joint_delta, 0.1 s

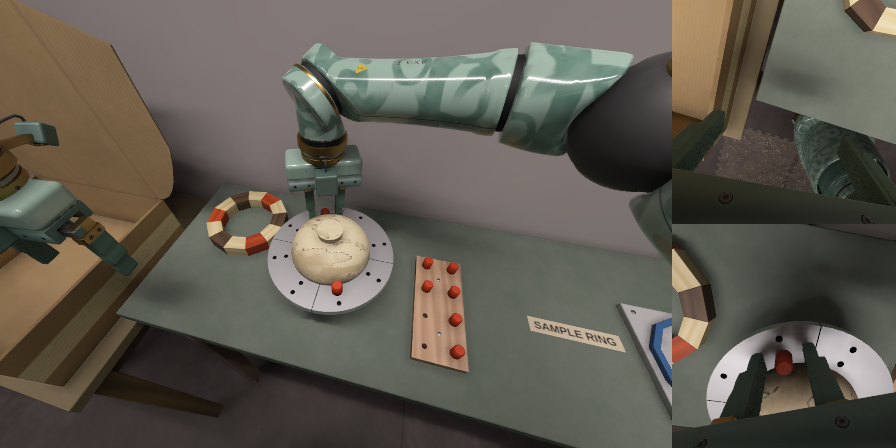R joints 121 -5 -103 70 -102 98 -154, 558 79 97, -2 0 -100, 28 -96 -1, 36. L joints 137 91 -100 137 150 -130 94, 379 370 149, 0 0 -100, 0 -100 0, 110. Torso joints 167. Base. Camera 248 12 430, 65 10 -76, 15 -99 0

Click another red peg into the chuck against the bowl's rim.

R500498500496500501498500 L500500500500499501499500 B500500500
